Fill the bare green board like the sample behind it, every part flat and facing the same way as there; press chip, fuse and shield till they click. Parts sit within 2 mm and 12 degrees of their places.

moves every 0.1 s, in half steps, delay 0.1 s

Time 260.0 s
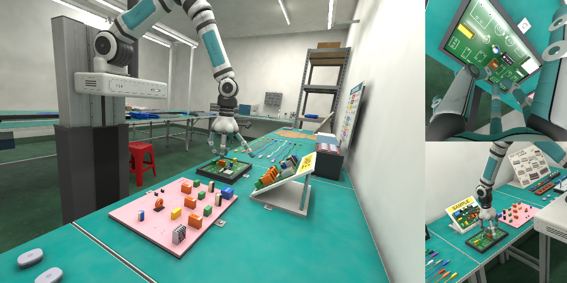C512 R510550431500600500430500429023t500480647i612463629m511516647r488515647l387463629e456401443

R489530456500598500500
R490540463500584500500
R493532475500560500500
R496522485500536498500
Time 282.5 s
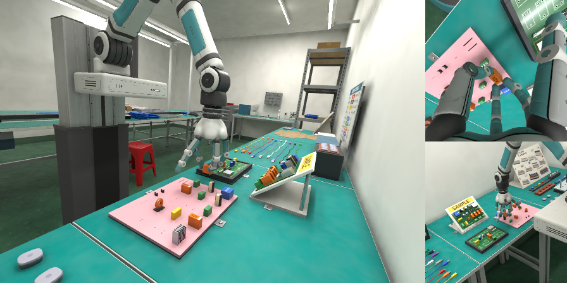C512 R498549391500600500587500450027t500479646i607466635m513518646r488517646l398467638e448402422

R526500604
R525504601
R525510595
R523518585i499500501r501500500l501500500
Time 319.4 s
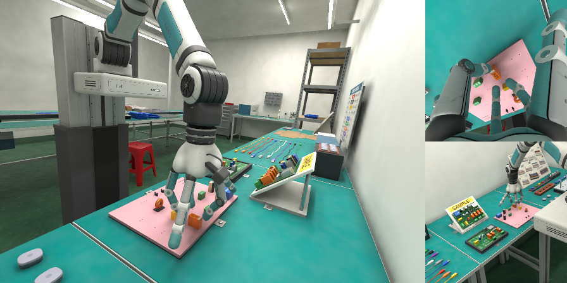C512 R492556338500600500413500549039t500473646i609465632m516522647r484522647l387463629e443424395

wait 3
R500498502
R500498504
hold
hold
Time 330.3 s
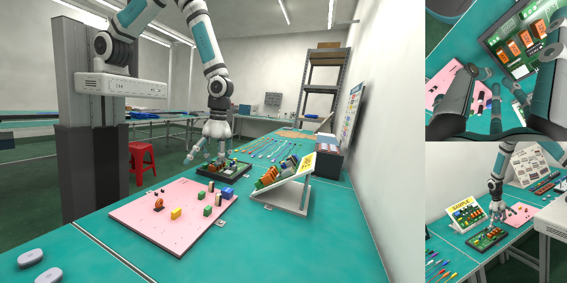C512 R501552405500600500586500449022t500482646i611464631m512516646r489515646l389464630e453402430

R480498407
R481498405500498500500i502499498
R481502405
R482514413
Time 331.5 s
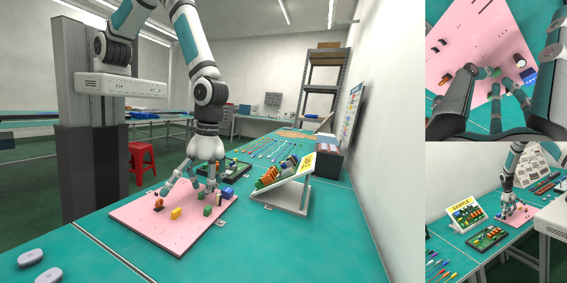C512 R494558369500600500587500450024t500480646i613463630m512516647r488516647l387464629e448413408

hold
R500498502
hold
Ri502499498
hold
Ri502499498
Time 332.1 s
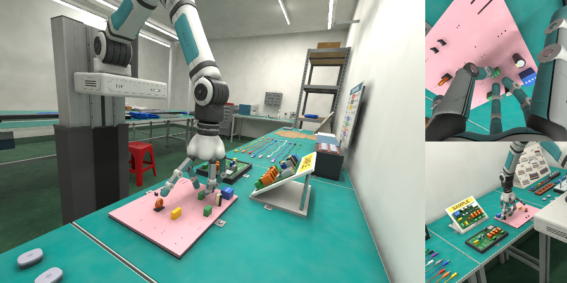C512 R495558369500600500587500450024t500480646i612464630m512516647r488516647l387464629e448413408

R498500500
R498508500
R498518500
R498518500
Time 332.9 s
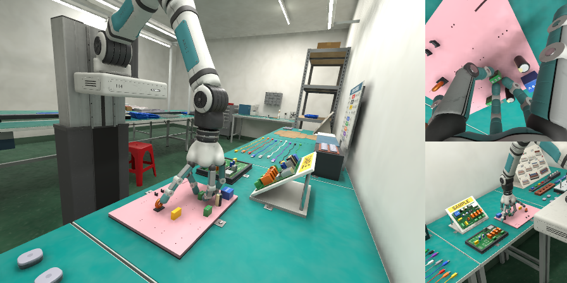C512 R495562369500600500587500450024t500480646i613463629m512516647r488516647l387464629e449416407

hold
Rt500501500m499499500r502498499
Rt500505500m497496500r504495499
hold
Rt500505500m497496500r503496500
Rt500501500i499500500m499499500r500499500
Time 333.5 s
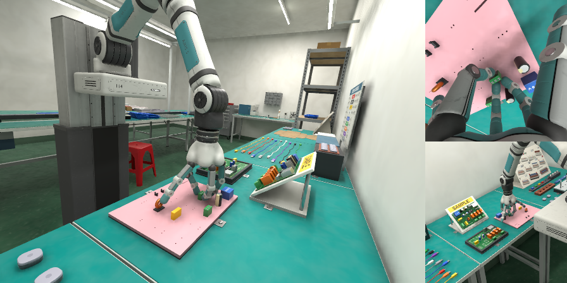C512 R495562369500600500587500450016t500484646i613463629m510513647r491513646l387464629e449416407

Rt500504498i498501502m497497498r502497498l502500502
R498498500i495502504l504501503
Rt500504498i494502505m497497498l505501505
Ri494502505m499497499l506502505
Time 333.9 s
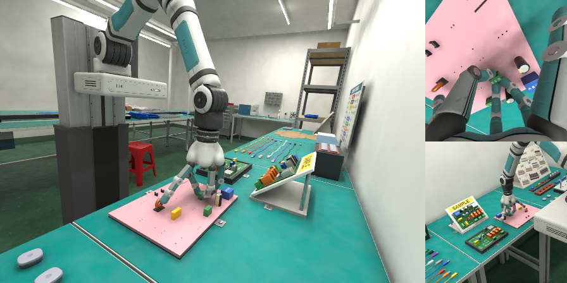C512 R495562369500600500587500450012t500486646i611464630m508512646r492511646l388464630e449416407

Rt500504498i494502505l506502505
Ri494502505l506502505
R498496500i494502504r501497499l506502505
R498486500i495502503l506502504
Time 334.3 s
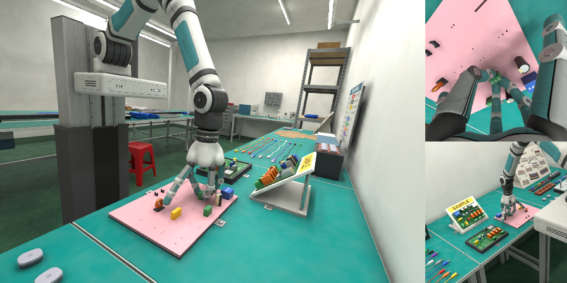C512 R495562369500600500587500450011t500486646i604466636m508511646r492511646l395466636e449416407

R498474502i496501502l503501502
R501458512500508500500
R505448527500518500500i498500501l502501501
R512456550500530500500
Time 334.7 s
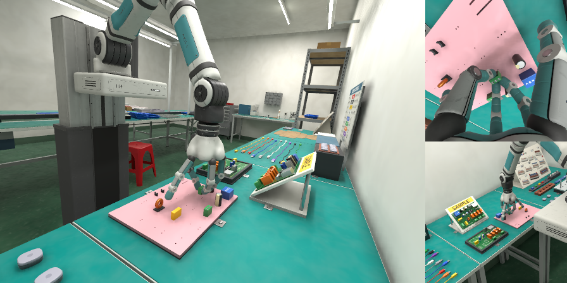C512 R495557370500600500586500448011t500486646i599468640m508511646r492511646l400467639e448412409

R518476572500540500500
R522490587500544500500
R524496593500546500500
R523498597500546500500
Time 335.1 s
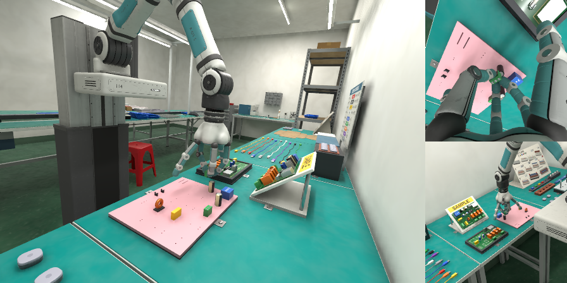C512 R499551384500600500568500427011t500486646i598468640m508511646r492511646l402468641e449405418

R523498597500546498500
R523498597502546498500
R523498595502546500500
R523498595502548500500
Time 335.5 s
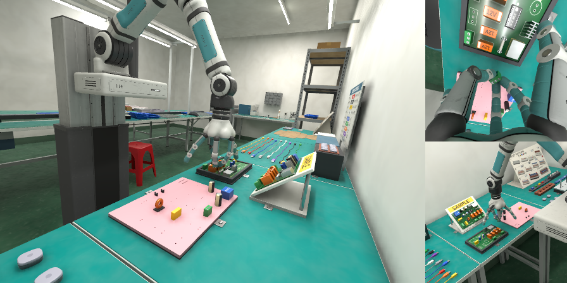C512 R505551406500600499538500408011t500486646i598468640m508511646r492511646l402469641e453403429

R523498597500548498500
R523498595500546498500
R523498595502546500500
R523500595502546500500
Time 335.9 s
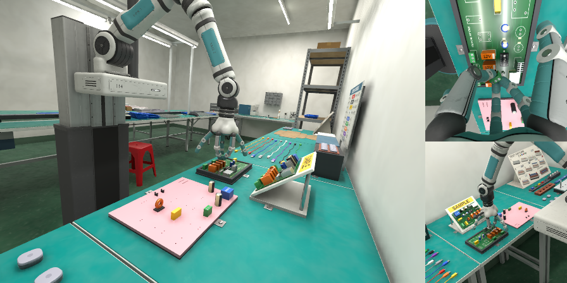C512 R510551428500600499503499400011t500486646i598468640m508511646r492511646l402469641e457402441

R523506595500546498500
R522520589500546498500
R517532578502544500500m500497499
R514528556502534500500
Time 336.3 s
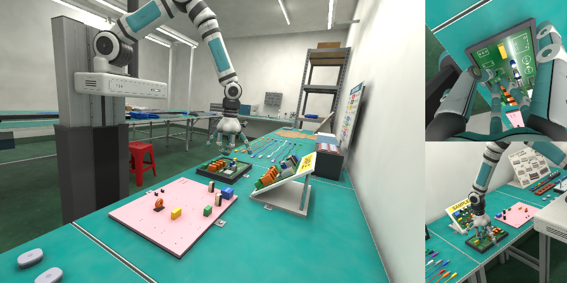C512 R516553449500600499468499405011t500486646i598468640m508511646r492511646l402469641e461405453

R506520533502522498500
R500510514
hold
R498496500500500500500
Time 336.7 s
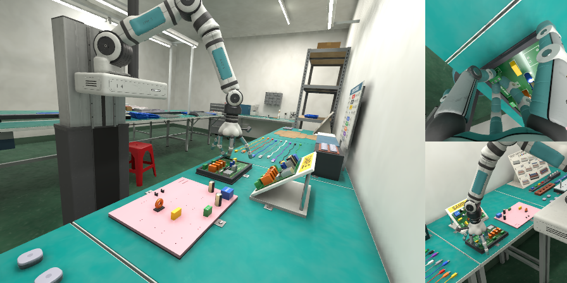C512 R518558458500600500451500413011t500486646i598468640m508511646r492511646l402469641e464409457

hold
hold
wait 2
R496498498
hold
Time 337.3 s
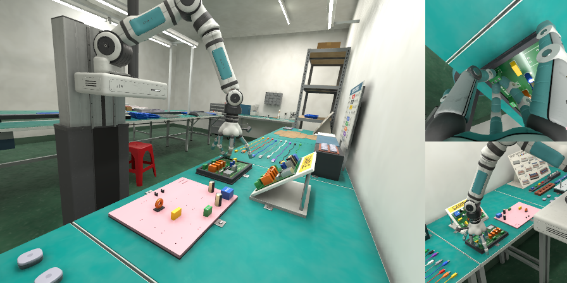C512 R518558458500600500451500413011t500486646i598468640m508511646r492511646l402469641e464409458

R496498498
Rr500496499
hold
hold
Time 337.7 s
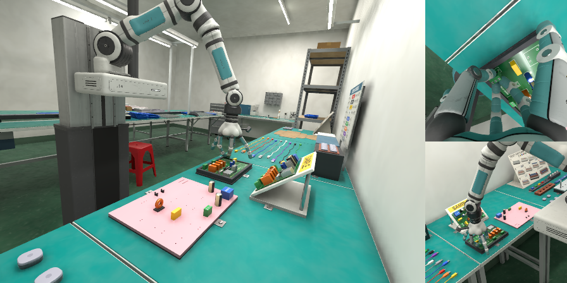C512 R518558457500600500451500413011t500486646i598468640m508511646r492511646l402469641e464409457

R498500500498502500500
R498504500496502500500
R498504500
R498504500
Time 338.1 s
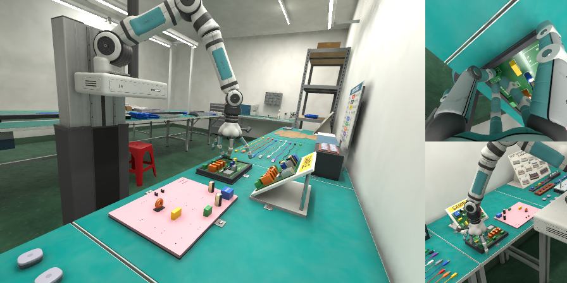C512 R518559457500600499450499413011t500486646i598468640m508511646r492510646l402469641e464409458

R498504500
R498504500
R498502500
R498502500
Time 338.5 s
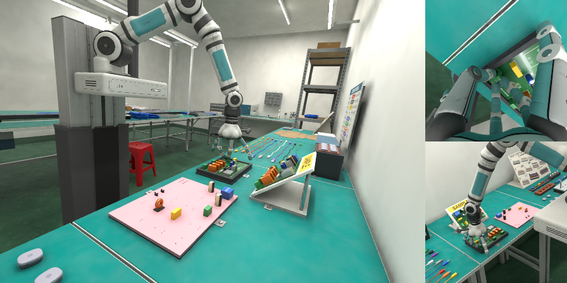C512 R518560457500600498450498413011t500486646i598468640m508511646r492510646l402469641e465410458

hold
hold
Rt500503499m500498499r500498499
Rt500501500m500499500r500499500
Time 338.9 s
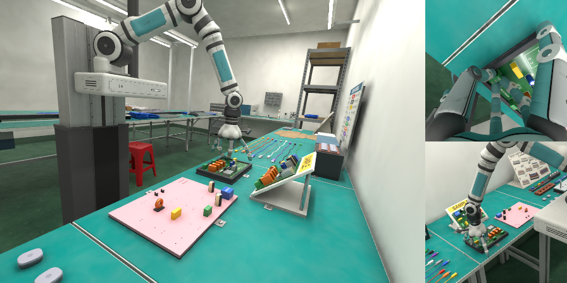C512 R518561457500600498450498413011t500486646i598468640m508511646r492510646l402469641e465411458

Rt500499500m500501500r500501500
Rm501501500
Rt500499500r499501500
Rt500499500m501501500
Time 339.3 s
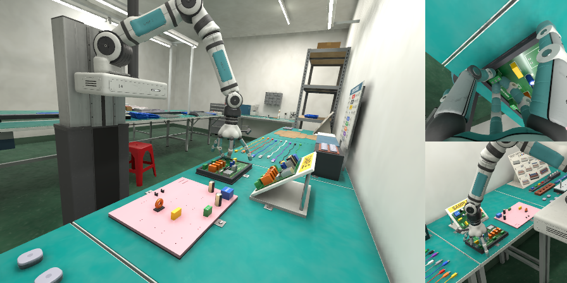C512 R518561457500600498450498413013t500485646i598468640m508512646r492512647l402469641e465411458

Rt500497500m502502500r497502500
Rt500496500r498502500
Rt500496500
hold
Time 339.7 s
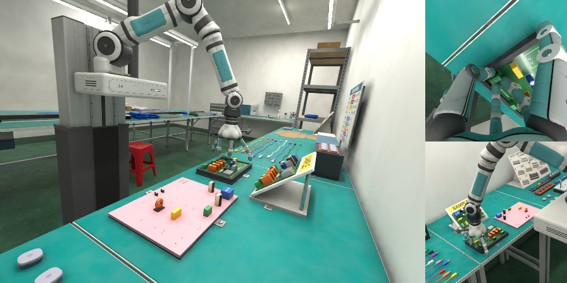C512 R518561457500600498450498413018t500483646i598468640m510514646r490513647l402469641e465411458

hold
hold
R498486498502500500500t500498500m501501500
R496474496504500498500
R493458487502506498500t500500501i507498496r499501500l493498495
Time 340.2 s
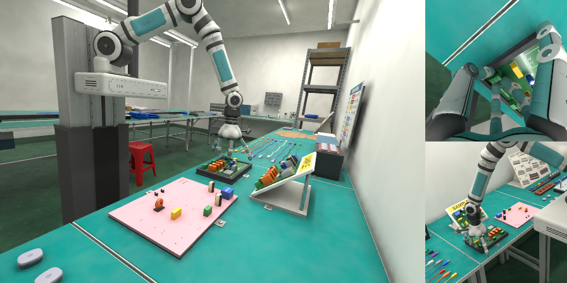C512 R518560457500600499450499413020t500481646i598468640m510514646r489514647l402469641e464410458

R491450473500514500500i511497493m501501500r499502500l489496493
R490462449500526500500i512496491l489496492
R484480426500534500500i508497493l491497493
R482490409500538500500i505498495l494498495
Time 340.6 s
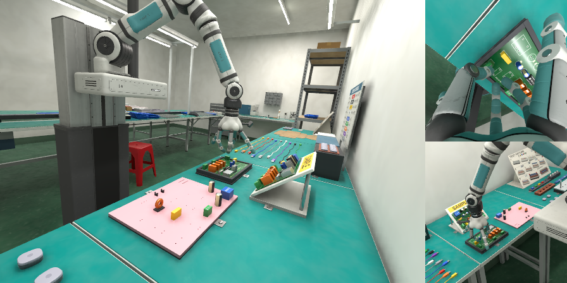C512 R517551451500600500441500419022t500480647i607465634m511515646r489515647l394465635e460404454

R481496403500540500500i504499497
R479498401500540500500
R479498401500540500500
R479498401500540500500
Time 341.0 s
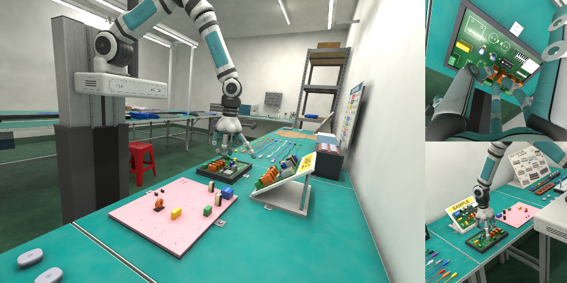C512 R513550430500600500419501441023t500480647i613463629m512515646r488516647l387463629e457403442

R479498399500540502500
R479498399498540502500
R479498401498540500500
R479498401498540500500
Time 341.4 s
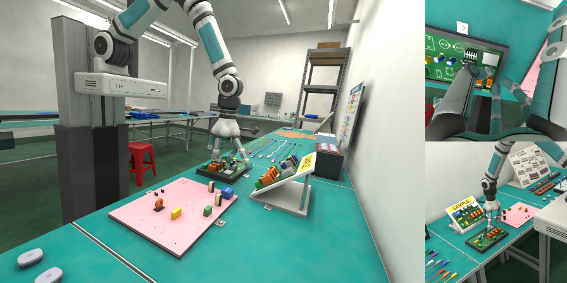C512 R509550408500600501405500469023t500480647i613463629m512515646r488516647l387463629e455404430

R479498401498540500500
R479498399500540500500
R479498399500540500500
R479498399498540500500
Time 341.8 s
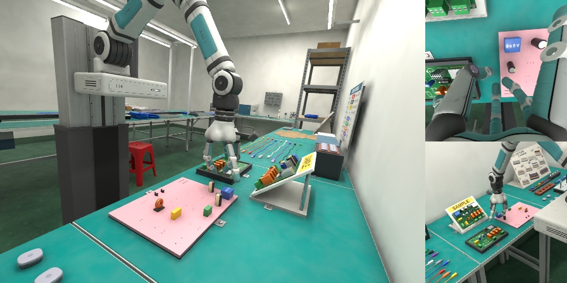C512 R505550386500600501400500499023t500480647i613463629m512515646r488516647l387463629e451407419

R479500401498540500500
R481506403498540500500
R482514409498538500500
R484524426500534500500
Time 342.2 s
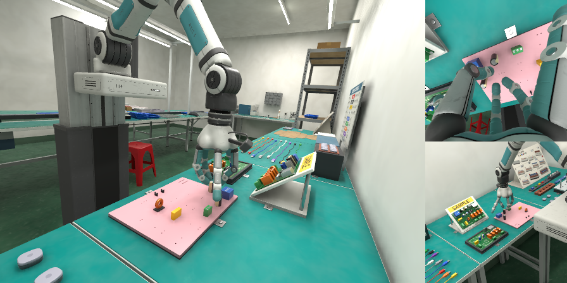C512 R501551363500600500405500530023t500480647i613463629m512515646r488516647l387463629e448413408

R488530446500528500500
R491524471498516500500
R497514490498506500500
R498504498
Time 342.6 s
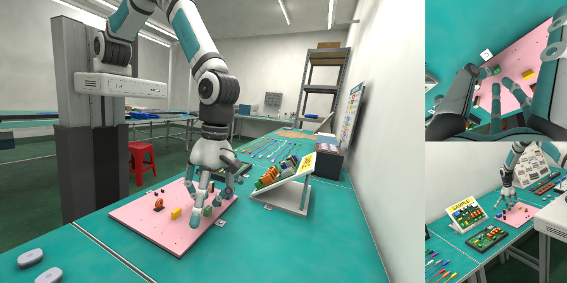C512 R499557351500600501413499549023t500480647i613463629m512515646r488516647l387463630e447421401

hold
hold
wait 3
R500500502
hold
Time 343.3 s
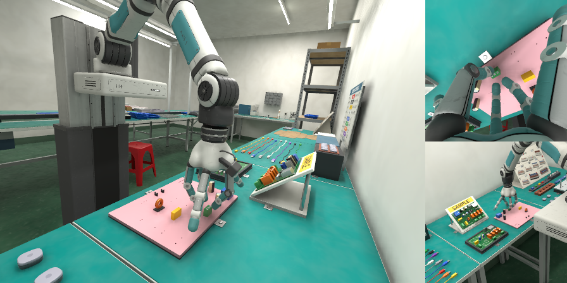C512 R499557350500600500413500550023t500480647i613463629m512515646r488516647l387463630e447422401

R500498502
hold
hold
R498508502
R498518502
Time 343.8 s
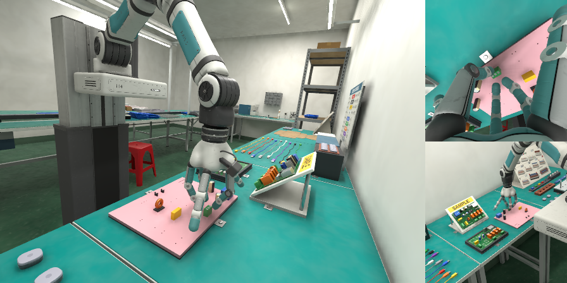C512 R499558351500600500413500550023t500480647i613463629m512515646r488516647l387463630e448422401

R498520502
R498514500
hold
hold
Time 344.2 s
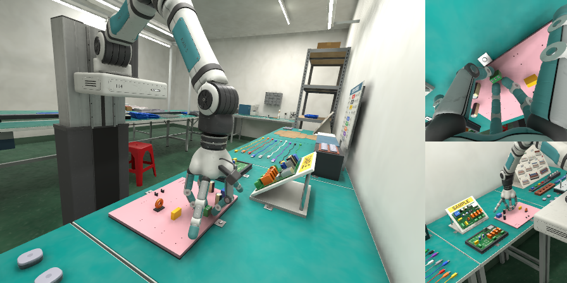C512 R499562351500600500413500550023t500480647i613463629m512515646r488516647l387463630e448425400

hold
Rt500504500m498498500r502497500
Rt500506500m497496500r503496500
Rr503496500
Rt500505500m497496500r503495500
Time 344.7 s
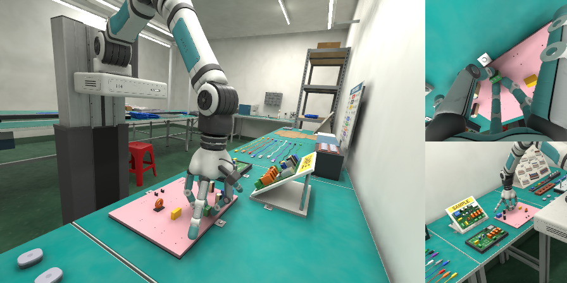C512 R499562351500600500413500550019t500483647i613463629m510514647r490514647l387463630e448425400

Rt500503499m499499499r502498499
Rt500505497i497501503m498497498r503496497l502501502
R498500502i495502505l505502504
Rt500506497i494502505m497496498r503496498l506502505
